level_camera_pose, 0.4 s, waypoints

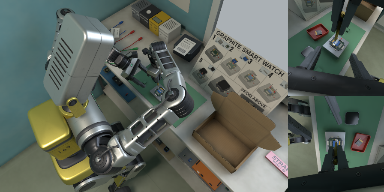R 22 888 610, 0 100 0, 58 0 82, 8. L -37 913 628, 73 61 -29, -37 0 -93, 70. Base. Camera 1017, -4 86 50, 100 5 0
R506722403500600500558500582008 L491728407573561471463500407070 B500500500

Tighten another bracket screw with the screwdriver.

R506722402500600500479500598000
